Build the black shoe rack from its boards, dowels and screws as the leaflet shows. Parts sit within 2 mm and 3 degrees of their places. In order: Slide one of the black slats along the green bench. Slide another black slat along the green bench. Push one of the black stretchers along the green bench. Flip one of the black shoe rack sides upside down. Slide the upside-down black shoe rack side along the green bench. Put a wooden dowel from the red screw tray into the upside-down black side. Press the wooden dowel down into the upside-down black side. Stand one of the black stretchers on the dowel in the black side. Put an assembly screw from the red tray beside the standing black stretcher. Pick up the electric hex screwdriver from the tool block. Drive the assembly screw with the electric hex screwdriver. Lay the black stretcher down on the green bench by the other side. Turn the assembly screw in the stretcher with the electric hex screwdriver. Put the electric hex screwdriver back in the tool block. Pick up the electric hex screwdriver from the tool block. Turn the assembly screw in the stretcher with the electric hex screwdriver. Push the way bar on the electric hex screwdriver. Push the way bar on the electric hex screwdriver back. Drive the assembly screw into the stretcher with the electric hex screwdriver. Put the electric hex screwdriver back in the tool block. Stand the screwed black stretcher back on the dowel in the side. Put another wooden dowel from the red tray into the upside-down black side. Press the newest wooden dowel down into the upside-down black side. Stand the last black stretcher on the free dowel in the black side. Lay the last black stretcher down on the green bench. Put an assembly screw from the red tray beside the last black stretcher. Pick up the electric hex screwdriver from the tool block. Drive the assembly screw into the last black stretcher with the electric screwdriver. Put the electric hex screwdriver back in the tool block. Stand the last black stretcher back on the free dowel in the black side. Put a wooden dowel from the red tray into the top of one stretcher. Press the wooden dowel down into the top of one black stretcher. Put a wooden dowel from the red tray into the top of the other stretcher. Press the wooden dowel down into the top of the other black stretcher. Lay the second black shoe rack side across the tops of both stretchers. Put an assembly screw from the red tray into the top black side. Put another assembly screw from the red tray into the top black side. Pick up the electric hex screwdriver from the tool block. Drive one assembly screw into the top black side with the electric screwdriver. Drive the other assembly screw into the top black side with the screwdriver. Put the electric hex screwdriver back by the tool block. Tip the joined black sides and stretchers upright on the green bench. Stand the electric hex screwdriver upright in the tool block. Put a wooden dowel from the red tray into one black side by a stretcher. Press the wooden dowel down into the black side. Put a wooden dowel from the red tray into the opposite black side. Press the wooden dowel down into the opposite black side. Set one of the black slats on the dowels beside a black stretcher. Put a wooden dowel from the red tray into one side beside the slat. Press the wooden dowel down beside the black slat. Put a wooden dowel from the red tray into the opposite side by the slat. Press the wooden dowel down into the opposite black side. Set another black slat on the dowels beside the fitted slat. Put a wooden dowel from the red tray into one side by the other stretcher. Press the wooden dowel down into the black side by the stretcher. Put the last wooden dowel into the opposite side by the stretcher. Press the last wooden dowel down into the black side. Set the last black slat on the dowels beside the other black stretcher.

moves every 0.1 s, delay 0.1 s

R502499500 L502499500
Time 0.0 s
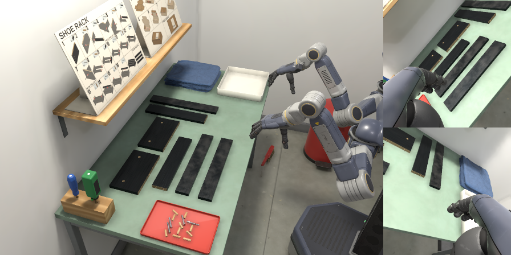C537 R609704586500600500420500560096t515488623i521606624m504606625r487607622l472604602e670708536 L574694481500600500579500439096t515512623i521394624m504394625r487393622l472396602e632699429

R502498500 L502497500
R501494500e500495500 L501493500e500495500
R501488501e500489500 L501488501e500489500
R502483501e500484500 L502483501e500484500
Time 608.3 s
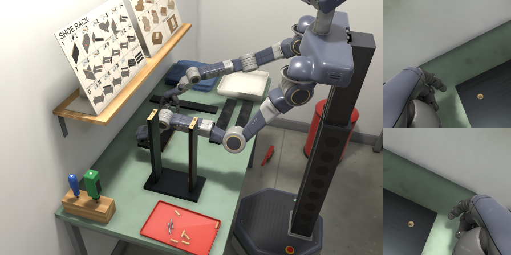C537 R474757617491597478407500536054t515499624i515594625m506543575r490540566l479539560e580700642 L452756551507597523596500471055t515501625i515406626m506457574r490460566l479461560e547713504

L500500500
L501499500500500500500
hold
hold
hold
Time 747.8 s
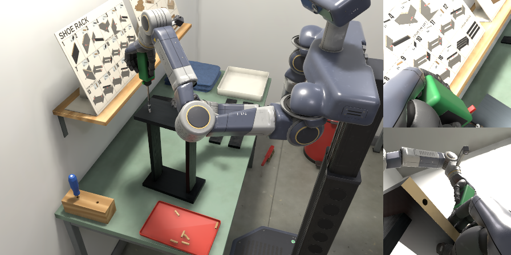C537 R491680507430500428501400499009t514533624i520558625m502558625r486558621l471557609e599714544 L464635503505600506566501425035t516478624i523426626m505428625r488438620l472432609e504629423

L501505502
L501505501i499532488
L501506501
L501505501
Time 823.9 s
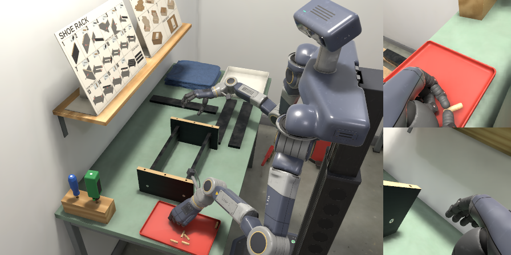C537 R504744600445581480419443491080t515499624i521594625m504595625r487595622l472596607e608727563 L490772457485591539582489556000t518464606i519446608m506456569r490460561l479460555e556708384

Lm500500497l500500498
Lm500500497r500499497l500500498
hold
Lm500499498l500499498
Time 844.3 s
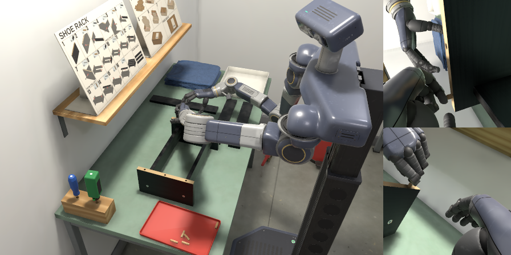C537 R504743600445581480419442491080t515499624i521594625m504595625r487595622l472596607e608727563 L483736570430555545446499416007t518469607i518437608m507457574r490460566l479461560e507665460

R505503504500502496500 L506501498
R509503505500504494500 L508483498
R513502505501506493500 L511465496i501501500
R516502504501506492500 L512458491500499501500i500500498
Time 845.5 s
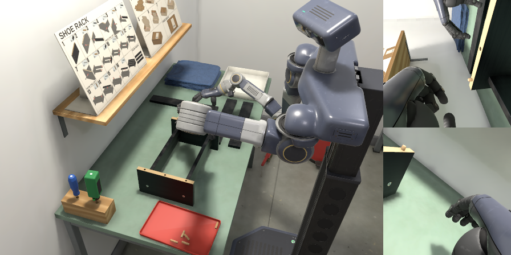C537 R519749608470595493405471510080t515499624i521594625m504595625r487595622l472596607e612728559 L488721549428560535469518407007t518469607i518438608m507457574r490460566l479461560e504646446

R514505506501506491500 L499499472509486493500
R514505507501506491500 L499499472509486493500e498514477
R514504506501506491500 L499499472510485493500e499516478
R514504506502506491500 L499499472510485494500e500517479
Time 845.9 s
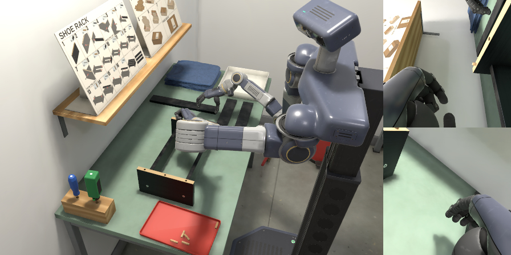C537 R526752611482598496403483519080t515499624i521594625m504595625r487595622l472596607e612728559 L487721536428563528493534406007t518469607i518438608m507457574r490460566l479461560e502653434

R514505506501506492500 L499498471509485494500e501514481
R513505506501506493500 L499498471509485493500
R511503506501505493500 L499498472509486493500
R508502503501503495500 L499498472510486493500
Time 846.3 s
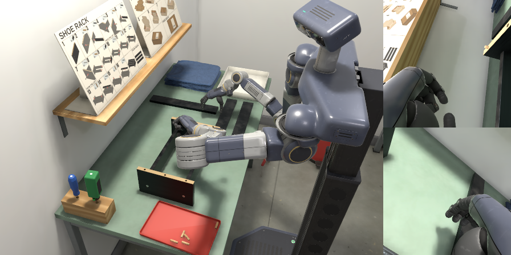C537 R532754615494600499404495528080t515499624i521594625m504595625r487595622l472596607e613728559 L487720523429567521518547413007t518469607i518438608m507457574r490460566l479461560e503659425

R505501501501502497500 L499498472510485493500e505515481
R503500500 L499499472509485493500e505512483
R501500500500500499500 L499499472509485493500e506513481
L498498472509485493500e508515480
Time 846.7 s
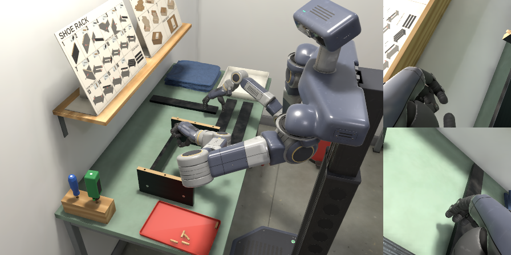C537 R534755616500600500405500531080t515499624i521594625m504595625r487595622l472596607e613728559 L486720511433572516542555428007t518469607i518438608m507457574r490460566l479461560e505666416

L498498472509485493500e508512481
L499498471509486493500
L499498471509486494500
L499498472510485494500
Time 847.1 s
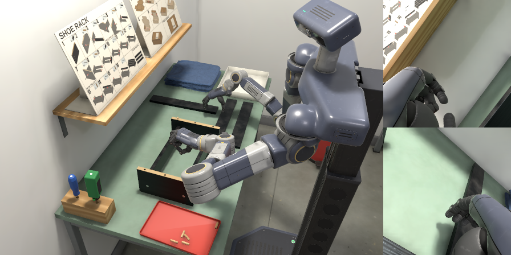C537 R534755616500600500405501531080t515499624i521594625m504595625r487595622l472596607e612728560 L485719499438577513562558448007t518469607i518438608m507457574r490460566l479461560e509672407

L499498472510485493500e511510483
L498498471509485493500
L498498471509485493500
L499498472509486493500
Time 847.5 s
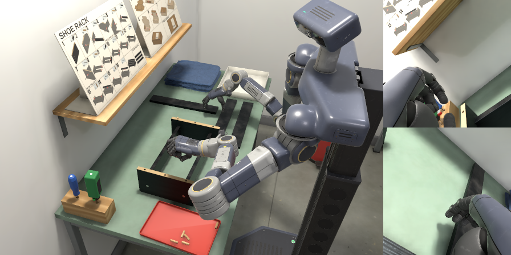C537 R534755616500600500405501531080t515499624i521594625m504595625r487595622l472596607e612728560 L484719486444582511577557472007t518469607i518438608m507457574r490460566l479461560e515677398

L499498471509486493500e515506482
L499498471510485493500e516507483
L498498471510485493500e518508483
L499499472509486493500e518507484
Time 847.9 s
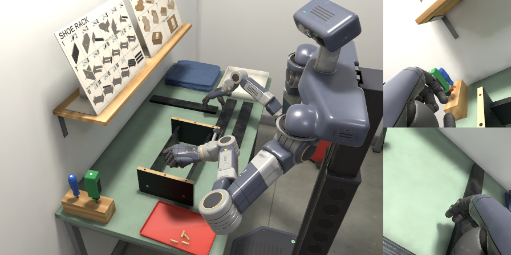C537 R534755616500600500405500531080t515499624i521594625m504595625r487595622l472596607e612728560 L484718474450586512586550499007t518469607i518438608m507457574r490460566l479461560e522680389

L499498471509486493500e519506485
L499499471509485493500e519507485
L499502471509485493500e521508485
L499513470509486493500e525509484
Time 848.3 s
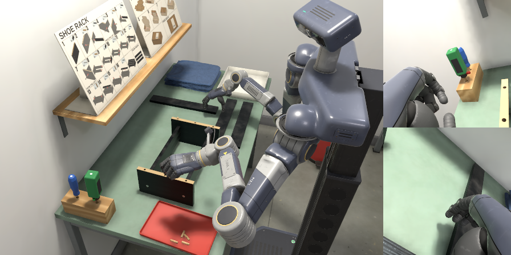C537 R534755616500600500405500531080t515499624i521594625m504595625r487595622l472596607e612728560 L483718461457589514589539525007t518469607i518438608m507457574r490460566l479461560e531683382

L499526469509487494500e530511484
L499538471507490495500e530511487
L499545475505492496500e527511490
L500549478504493497500e524513494
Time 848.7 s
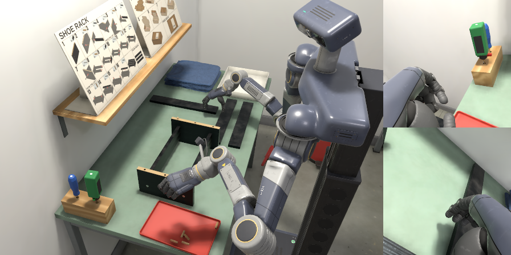C537 R534755616500600500405500531080t515499624i521594625m504595625r487595622l472596607e612728560 L482729448462591518585526546007t518469607i518438608m507457574r490460566l479461560e543688375

L500549479504494497500e521512497
L500544480503495497500e517510498
L500536483503496498500e512508500
L501521491502497499500
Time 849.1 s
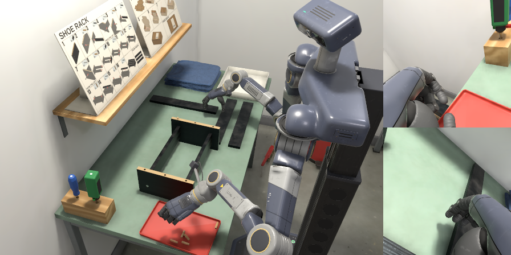C537 R534755616500600500405500531080t515499624i521594625m504595625r487595622l472596607e612728560 L482750439465592520581519555007t518469607i518438608m507457574r490460566l479461560e553693373

hold
hold
L501499500
hold
hold
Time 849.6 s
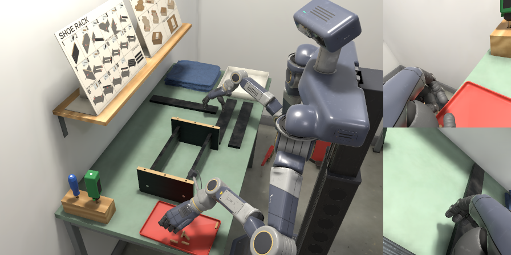C537 R534755616500600500405500531080t515499624i521594625m504595625r487595622l472596607e612728560 L482755437466592521580517557007t518469607i518438608m507457574r490460566l479461560e555694373

hold
L500500500
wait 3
L501506497
L501511495501499499500
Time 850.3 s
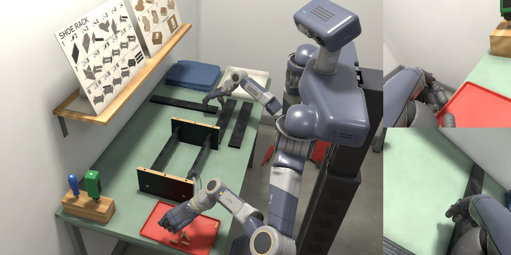C537 R534755616500600500405500531080t515499624i521594625m504595625r487595622l472596607e612728560 L482755437466592521580517557007t518469607i518438608m507457574r490460566l479461560e555694373

L501509496
hold
hold
hold
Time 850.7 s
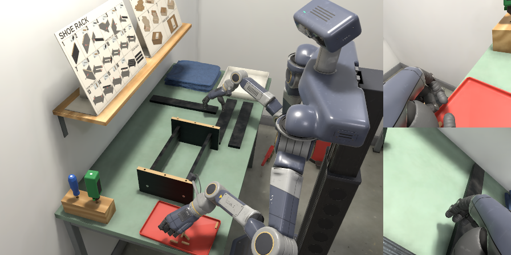C537 R534755616500600500405500531080t515499624i521594625m504595625r487595622l472596607e612728560 L482759436466592521580516558007t518469607i518438608m507457574r490460566l479461560e556695373

B496500500
B484500500
B471500500
B466501500
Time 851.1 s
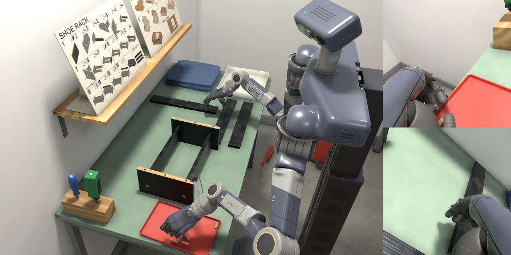C537 R537756615501600499405501531080t515499624i521594625m504595625r487595622l472596607e615728559 L485760435467592521580515558007t518469607i518438608m507457574r490460566l479461560e558695373

B473501499
B487500499
hold
hold
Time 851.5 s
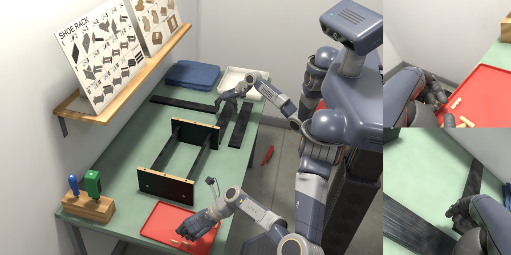C537 R550754611499600500405499531080t515499624i521594625m504595625r487595622l472596607e626728556 L497758431465591522580516558007t518469607i518438608m507457574r490460566l479461560e569695369

hold
hold
hold
hold
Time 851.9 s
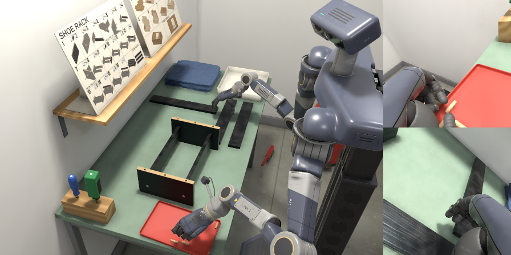C537 R547755612501600500405501531080t515499624i521594625m504595625r487595622l472596607e625728556 L494759432466592521580516558007t518469607i518438608m507457574r490460566l479461560e568695369

hold
hold
hold
L502503500
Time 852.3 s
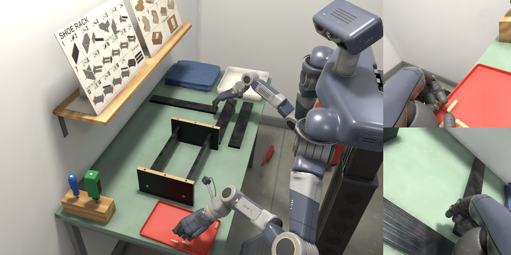C537 R547755612501600500405501531080t515499624i521594625m504595625r487595622l472596607e625728556 L494759432466592521580516558007t518469607i518438608m507457574r490460566l479461560e568695369

L504507499501500500500
L504512499
L504515500501501501500
L504517501502501501500
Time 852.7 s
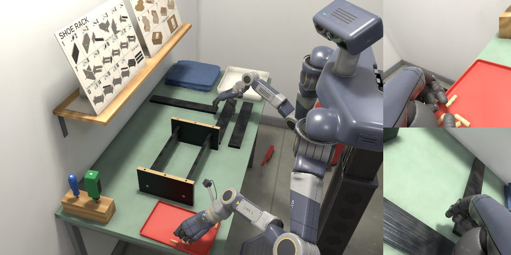C537 R547755612500600500405500531080t515499624i521594625m504595625r487595622l472596607e625728556 L495763432466591522580515558007t518469607i518438608m507457574r490460566l479461560e569697370

L504517501
L504515500501500500500
L504512500502501500500e500503503
L502508500
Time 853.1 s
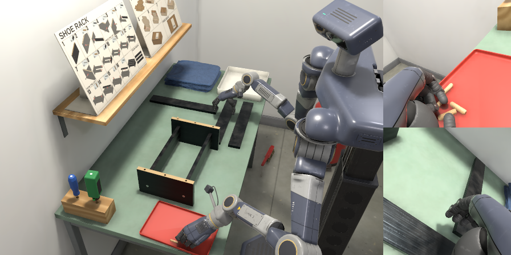C537 R547755612500600500405500531080t515499624i521594625m504595625r487595622l472596607e625728556 L497770432466591525580514558007t518469607i518438608m507457574r490460566l479461560e572700371

L501504500
hold
hold
hold
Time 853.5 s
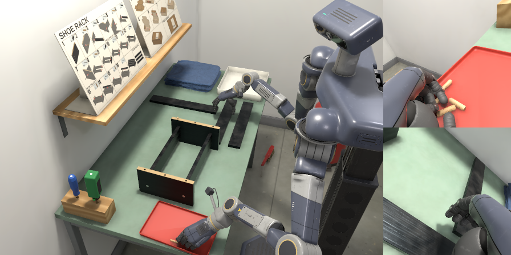C537 R547755612500600500405500531080t515499624i521594625m504595625r487595622l472596607e625728556 L497772432466590526581514557006t518468606i518438608m507457574r490460566l479461560e572700371

L501501499
Lt499496500i500505500
hold
hold
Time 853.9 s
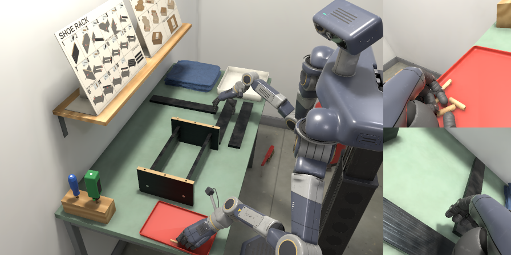C537 R547755612500600500405500531080t515499624i521594625m504595625r487595622l472596607e625728556 L497772432466590526581514557003t518466606i518440608m507457574r490460566l479461560e572700371

Lt500498501i501505500
Li501505500
Li501505500
Lt500503500i500501500
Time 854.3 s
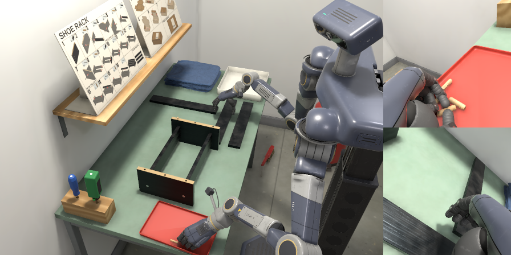C537 R547755612500600500405500531080t515499624i521594625m504595625r487595622l472596607e625728556 L497772432466590526581514557000t518463606i519445608m507457574r490460566l479461560e572700371

Lt500500499i500502498m500500499r500500499l500500499
Lt500497498i501504497m500500497r500500497l501500497
hold
Lt500495498i501505498m500500497r500500497l501499497
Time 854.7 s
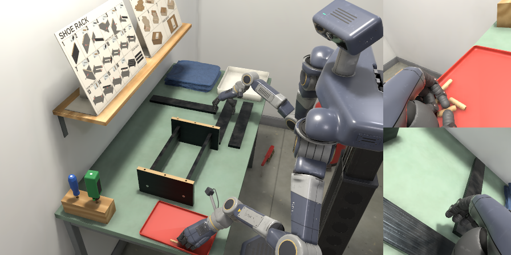C537 R547755612500600500405501531080t515499624i521594625m504595625r487595622l472596607e625728556 L497772432466591526581514557000t518464605i519446608m507457572r490460564l479461558e572700371

Lm500500497r500500497l501500497
Lt500497499i500504498m500500497l500500498
L501501500i500503498m500500497r500500497l500500498
Lt500498500i500502499m500500497r500499498l500499499
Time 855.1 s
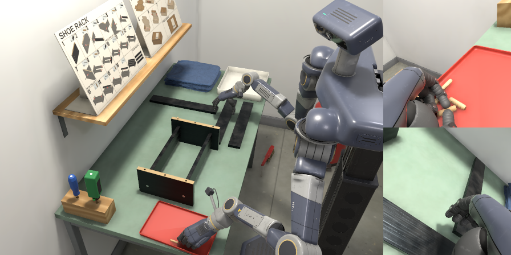C537 R547755612500600500405500531080t515499624i521594625m504595625r487595622l472596607e625728556 L497772432466591526581514557000t518464606i519446608m507457569r490460561l479461555e572700371

Li500503498m500499498
Lt500497499m500499498l500499499
Li501504498m500499498r499499498
Li501505498m500499498l500499498
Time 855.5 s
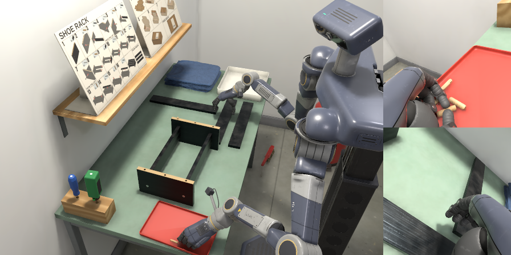C537 R547755612500600500405500531080t515499624i521594625m504595625r487595622l472596607e625728556 L497772432466591526581514557000t518464606i519446608m507456566r490459559l479459553e572700371

Lt500496498i501506497m500499498r500499498
Lr500499498
Lm500500499
L501499500t500494497
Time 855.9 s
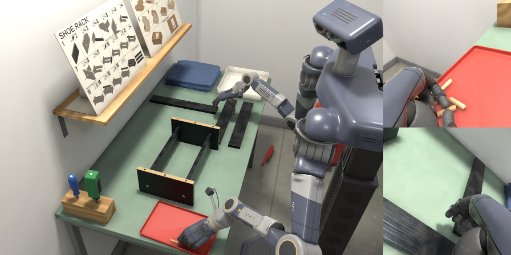C537 R547755612500600500405500531080t515499624i521594625m504595625r487595622l472596607e625728556 L497772432466591526581514557000t518464605i519446608m507455564r490458557l478459552e572700371

L501498500t500492496i502509495
L500495499t500493497i502508496
L500490499t500496498i501505497m500500499r500499499l500499499
L501487500
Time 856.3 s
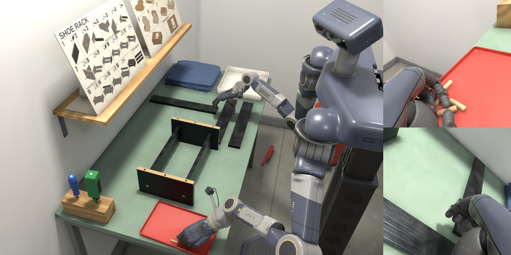C537 R547755612500600500405501531080t515499624i521594625m504595625r487595622l472596607e625728556 L497771432466591526581514557000t518464606i521446608m507455563r490458556l478459551e572700371

L501488500t500496498i499504497m499500500
L501491500m500500501r500500501l500501501
L501494500
hold
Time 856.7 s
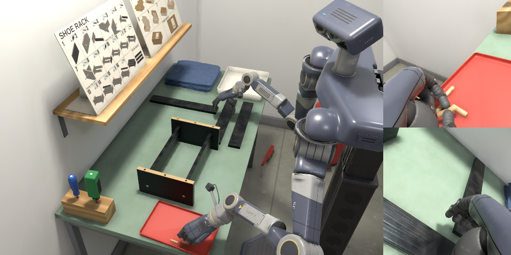C537 R547755612500600500405500531080t515499624i521594625m504595625r487595622l472596607e625728556 L497766432466591526581514557000t518464606i519446608m506455563r490457556l478458551e572698370

hold
L500499500
L500493500t500497499i501503498l501500500
L501485500m500500501
L500476501499500500500m500501502r500501501l501500501e493490496
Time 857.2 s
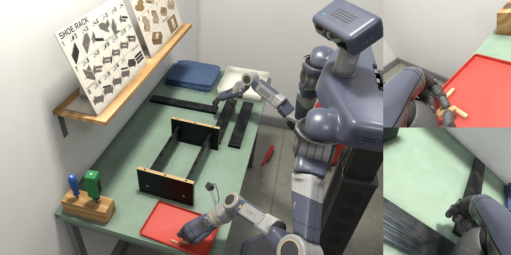C537 R547755612500600500405500531080t515499624i521594625m504595625r487595622l472596607e625728556 L497765432466591526581514557000t518464606i519446608m507455563r490457557l478459552e572697369

L498469504497501500500t500498499e488487496
L496461507496502500500i500502498m500501502r500501502l500501502e484486497
L495454508495503499500e481484498
L494450509494503499500i500502499e476482500
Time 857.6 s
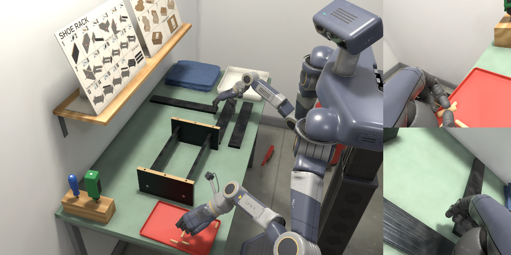C537 R547755612500600500405500531080t515499624i521594625m504595625r487595622l472596607e625728556 L496752434467591523582516556000t518464606i519446608m507456565r490458558l479459553e568692368

L493448510493503499500e472480503
L491451513491504499500e465479509
L489456516488506499500t501497498i501503498e459478515
L487471520485507498500i501504498m500499499r500500499l501499499e455481523
